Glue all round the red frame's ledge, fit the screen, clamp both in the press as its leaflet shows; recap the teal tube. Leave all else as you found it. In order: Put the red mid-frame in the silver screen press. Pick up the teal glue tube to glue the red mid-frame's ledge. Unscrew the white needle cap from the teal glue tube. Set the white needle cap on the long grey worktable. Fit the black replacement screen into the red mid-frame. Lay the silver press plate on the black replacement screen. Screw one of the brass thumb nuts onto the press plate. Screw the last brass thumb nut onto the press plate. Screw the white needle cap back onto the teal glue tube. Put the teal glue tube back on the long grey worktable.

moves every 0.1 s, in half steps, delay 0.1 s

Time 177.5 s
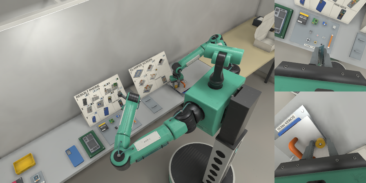C545 R554829582500600500405500470037e635738611 L454780481470591529570500571011e455746374

R502498499500390500500
R502500499500390500500e489486501
R502500499500390500500
R500498500500390500500
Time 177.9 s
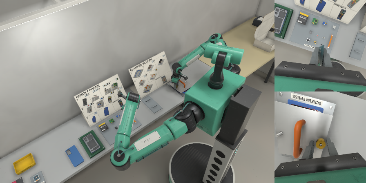C545 R554829582500600500457500410037e635737611 L454780481470591529570500571011e455746374

R502498499499406498463
R502498499500482500500
R502498499500562500500e500502500
R503498501502602499500
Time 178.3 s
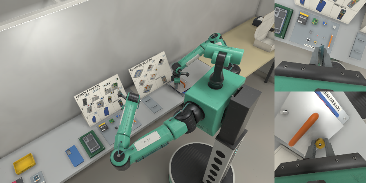C545 R554829582500600500492500400025e634736611 L454780481470591529570500571011e455746374

R503498501503612501500
R503498501502612499500e503508501
R503498501502612499500
R503498501502612499500
